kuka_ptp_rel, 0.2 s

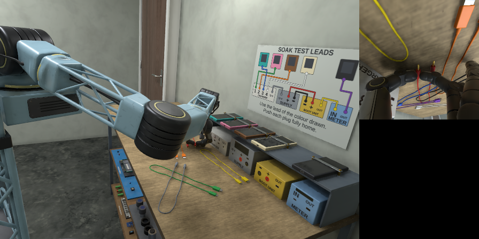R joints 76 107 86 102 -96 72 -107, 696 -195 14, 18 31 -93, -68 72 10, 3, tips 0 -16 158, 30 115 165, 0 10 160, -30 115 165. Torso joints 617. Base. Camera -139 -821 489, 71 63 -32, 68 -73 7

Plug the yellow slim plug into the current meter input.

PTP_REL {A1 -0.01, A2 -0.39, A3 0.19, A4 0.16, A5 0.37, A6 0.11, A7 0.14}
GRIP(0.0)
SET_thumb({thumb_x 0.0, thumb_y 1.3, thumb_z -0.5})
SET_index({index_x 0.0, index_y -4.7, index_z 3.0})
SET_middle({middle_x 0.0, middle_y -2.0, middle_z -1.0})
SET_ring({ring_x 0.0, ring_y -4.7, ring_z 3.0})
